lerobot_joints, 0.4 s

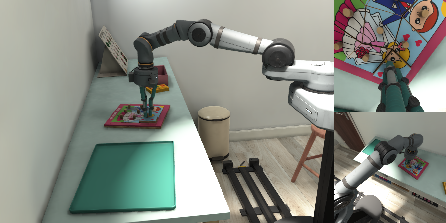R joints 26 -2 68 42 -21 80 -14, 677 -276 45, 4 2 -100, -57 -82 -4, 11. Torso joints 715. Base. Camera 689 1094 614, -7 -92 -38, -99 9 -5
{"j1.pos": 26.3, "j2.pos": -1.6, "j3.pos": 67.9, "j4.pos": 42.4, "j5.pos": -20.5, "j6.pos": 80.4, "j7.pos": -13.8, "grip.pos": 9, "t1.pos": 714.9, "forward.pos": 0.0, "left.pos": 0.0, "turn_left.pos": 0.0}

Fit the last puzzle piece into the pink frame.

{"j1.pos": 26.4, "j2.pos": -1.6, "j3.pos": 68.7, "j4.pos": 42.7, "j5.pos": -20.0, "j6.pos": 79.2, "j7.pos": -13.9, "grip.pos": 0, "t1.pos": 715.0, "forward.pos": 0.0, "left.pos": 0.0, "turn_left.pos": 0.0}
